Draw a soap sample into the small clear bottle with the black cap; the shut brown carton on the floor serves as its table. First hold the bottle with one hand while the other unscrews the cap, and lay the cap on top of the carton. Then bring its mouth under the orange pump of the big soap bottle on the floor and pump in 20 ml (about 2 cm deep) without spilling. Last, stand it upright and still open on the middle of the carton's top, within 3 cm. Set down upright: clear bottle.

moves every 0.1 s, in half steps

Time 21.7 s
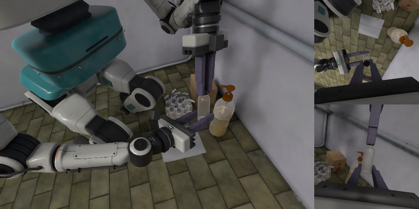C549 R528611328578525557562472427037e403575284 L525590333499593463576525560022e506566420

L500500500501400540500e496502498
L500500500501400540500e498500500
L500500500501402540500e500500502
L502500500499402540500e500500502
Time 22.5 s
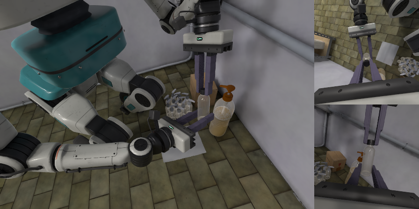C549 R528611328578525557562472427037e403574284 L525590333498593463431526568022e506566420

L502500498499400540500
L500500500502408536510
L500500500501442522500
hold
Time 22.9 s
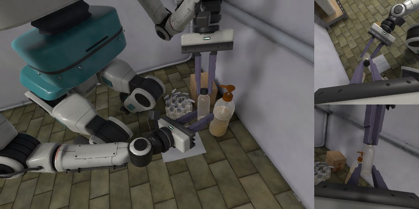C549 R528611328578525557562472427037e403575284 L525590333498593463401503513031e500570415

hold
L498500500500508496500
L500500500500540484500e524484521
L500498498498576470500
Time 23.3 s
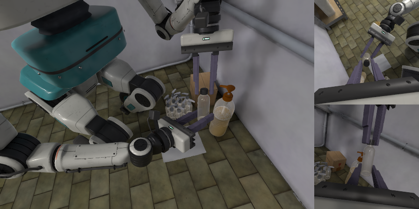C549 R528611328578525557562472427037e403575284 L525590333498593463403508525032e502568417

L500500500499592462500
L500500500499596462500
L500500500499596462500
L500500500499596462500
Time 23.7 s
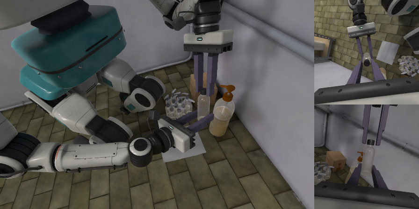C549 R528611328578525557562472427037e403574284 L525590333499593463449531580032e511562424

L498498500498596464500
L500498500498596464500
L500500500499594462500
L500500500499594462500
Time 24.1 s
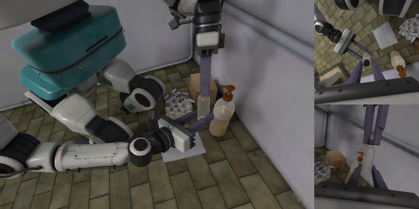C549 R528611328578525557562472427037e403574284 L525590333499593463524536590032e518555428

L500500500499596462500
L502500500499596462500
L500500500498596464500
L500500500499596462500
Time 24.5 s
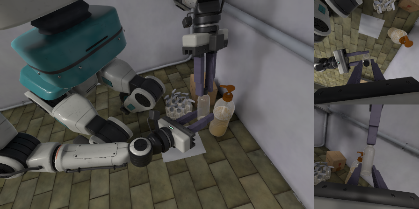C549 R528611328578525557562472427037e403574284 L525590333498593463586520547032e523548431

L500500500499594462500
L498500500499594462500
L500500500499596462500
L500498500499596462500
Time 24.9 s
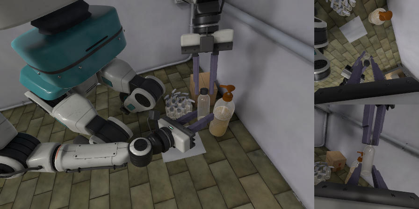C549 R528611328578525557562472427037e403574284 L525590333499593463597492477032e527542432

L500500500499594462500
L498500500499596462500
L500500500499596462500
L502500500499594462500
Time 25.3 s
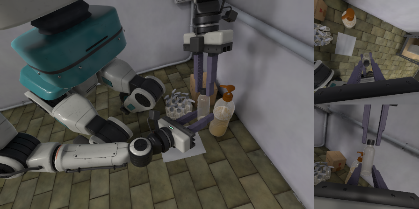C549 R528611328578525557562472427037e403574284 L525590333499593463551469420032e530537433

L500500500499594462500
L500500500499596462500
L500498500499596462500
L500500500499596462500
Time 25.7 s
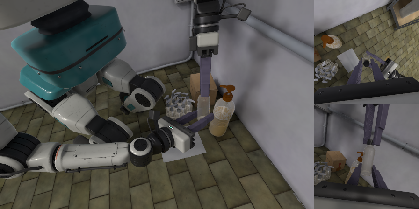C549 R528611328578525557562472427037e403574284 L525590333499593463476464410032e532533433

L500500500499596462500
L500500500498588464500
L500500500499554478500
L500500500499520494500
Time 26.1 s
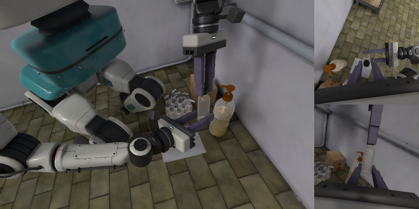C549 R528611328578525557562472427037e403574284 L525590333499593463422476442032e534530433

hold
L500500500500500500483
hold
hold
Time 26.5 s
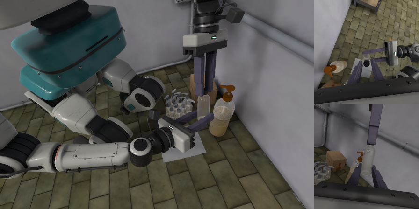C549 R528611328578525557562472427037e403574284 L525590333498593462421476443032e534529433

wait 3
L500500500500500500492
hold
hold
L500500500500458516500
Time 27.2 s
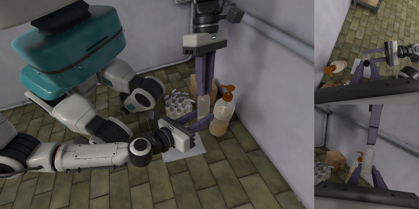C549 R528611328578525557562472427037e403574284 L525590333498593462424474440022e534529433

L500500500502418532500
L500500500501406538500
L500500500501406538500
L500500500501404538500
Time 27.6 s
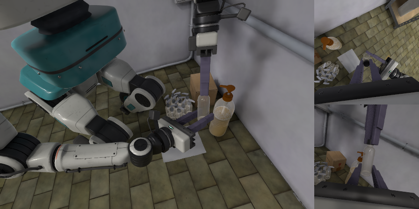C549 R528611328578525557562472427037e403574284 L525590333499593463491463408022e532533433

L500498500501404538500
L500498500501404538500
L500500500501404538500
L500500500500404538500
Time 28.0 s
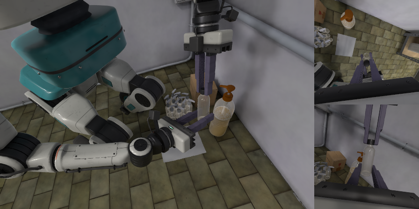C549 R528611328578525557562472427037e403574284 L525590333499593463564472429022e530538433

L500500500500406538500
L500498500501406538500
L500498500501404540500
L500500500500404538500e488518499
